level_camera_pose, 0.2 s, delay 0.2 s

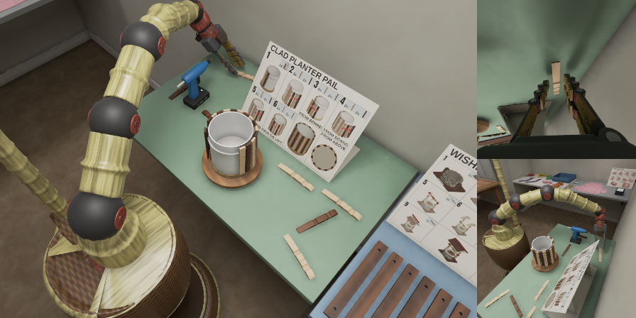R -10 954 1090, 56 82 -10, 45 -20 87, 34. Base. Camera 1001, 0 83 55, 100 0 0
R497738523556582490545480587034 B500500500

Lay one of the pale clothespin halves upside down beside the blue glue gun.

R514732515527596491549494587040
